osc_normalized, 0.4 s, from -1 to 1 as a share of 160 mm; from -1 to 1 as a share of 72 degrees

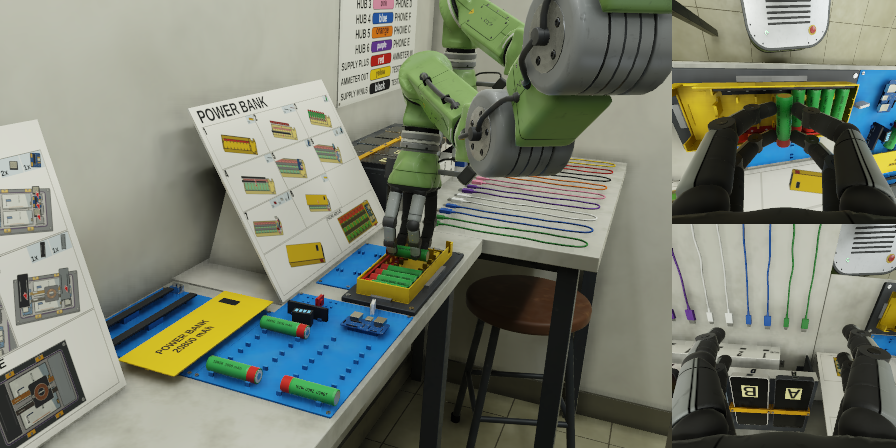R 327 -515 144, 0 0 -100, 0 100 0, 126, tips 18 -74 147, 18 74 147, -18 74 147, -18 -75 146. L 335 -178 48, 2 21 -98, 11 97 21, 13, tips 19 14 146, 18 -15 146, -18 -15 145, -18 14 145. Base. Camera 127 829 420, 29 -90 -31, -95 -32 3

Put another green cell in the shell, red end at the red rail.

[0.000, 0.000, 0.000, 0.000, 0.000, 0.000, -1.00, 0.000, 0.000, 0.000, 0.000, 0.000, 0.000, 0.000, 0.000, 0.000, 0.000, 0.000, 0.000, 0.003, 0.007, -0.074, 0.001, 0.003, 0.000, 1.00, 0.000, 0.000, 0.000, 0.000, 0.000, 0.000, 0.000, 0.000, 0.000, 0.000, 0.000, 0.000, 0.000, 0.000, 0.000]
